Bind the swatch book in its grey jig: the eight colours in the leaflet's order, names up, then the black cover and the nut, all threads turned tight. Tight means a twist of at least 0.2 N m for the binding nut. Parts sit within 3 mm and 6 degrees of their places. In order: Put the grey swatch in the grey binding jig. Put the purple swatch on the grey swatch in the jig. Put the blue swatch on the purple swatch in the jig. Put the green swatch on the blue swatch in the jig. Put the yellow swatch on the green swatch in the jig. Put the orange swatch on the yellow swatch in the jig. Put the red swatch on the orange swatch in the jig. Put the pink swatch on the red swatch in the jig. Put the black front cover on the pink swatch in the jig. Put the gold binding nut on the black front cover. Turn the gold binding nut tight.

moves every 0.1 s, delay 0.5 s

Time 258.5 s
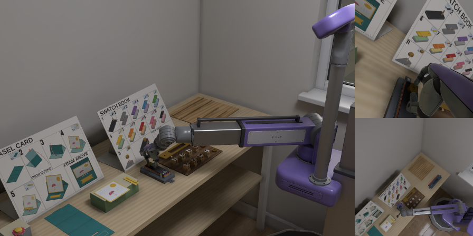C527 R469779686499600501441498581002t514531606i519562603m507533570r493528564l483531557e513730669

R500504499499509500500
R500504498499511499500
R499504498499510499500t511520485i502486495
R499504499500507499500
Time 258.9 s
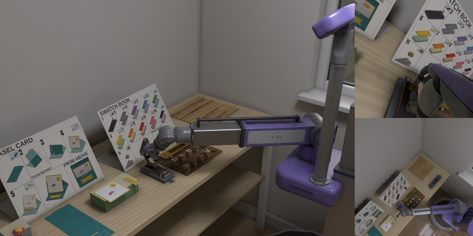C527 R469779686499600502441498581002t514531606i519562603m507533570r493528564l483531557e513730669

hold
Rt504519487i502484493
hold
hold
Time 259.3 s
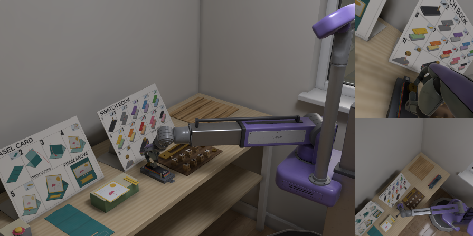C527 R469778686499600501450499587002t517531606i519563604m507533570r493528564l483531557e512730668

Rt501510494i500491496
Rt499500500i499500500r500500499
Rt500499500r501500500
Ri500501501r499500500
Rt500499500i500502501r499500500
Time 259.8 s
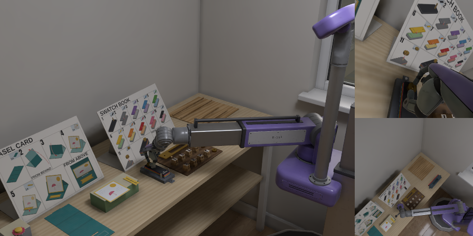C527 R469778686499600502454498589002t522531605i521563605m507533570r493528564l483531557e510730666

Rt500498500i500503502
Rt500494501i500507503m500500501l500500501
Rt498493501i498510503m500501508r500500504l500500506
Rt497496500i498509502m500501511r499502509l500499507
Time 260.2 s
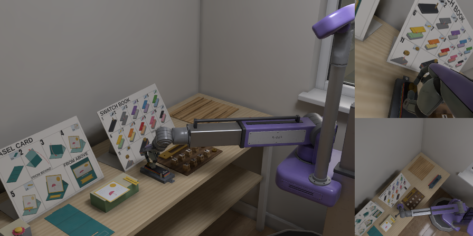C527 R469779686499600502454498589003t521530605i520563603m507533570r493528565l483531557e510730666

Rt496497500i498503500m500502511l500501508
Ri499499500m500503508r499502506
R501498500t497498499m500502505l500501503
Rm500501503r500501503l500501502
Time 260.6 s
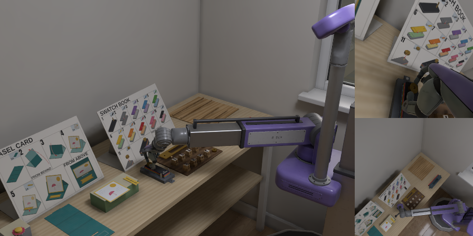C527 R468779686499600501454498589007t521528605i520566604m507533570r492528565l483531557e510730666

Rt499499500l500501502
Rt501500500i500499499l500501504
Rr500500501
Rt501501500
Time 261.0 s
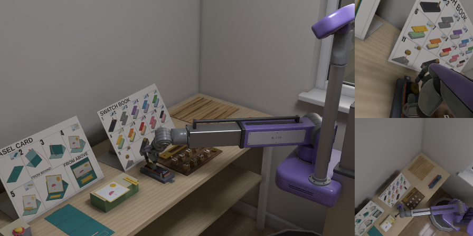C527 R468780685500600501454499589015t517524604i517573606m507535584r491531575l483531566e509731666

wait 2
R501489501t499497501i499504500
R501478501499500501500t499493502i499508500
R502462501499500505500t498490505i498510505
R503451500500500511500t498490507i498509508
R504445500500500517500i499506507
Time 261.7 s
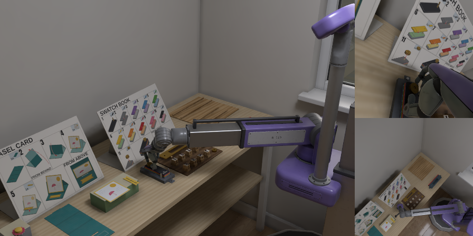C527 R468779685500600501454499589015t517524604i517571605m507536586r491531579l482532570e510730666

R504446500500500520500t500496504i500503504
R504457501500500519500t500498502
R503470500500500516500
R502484500
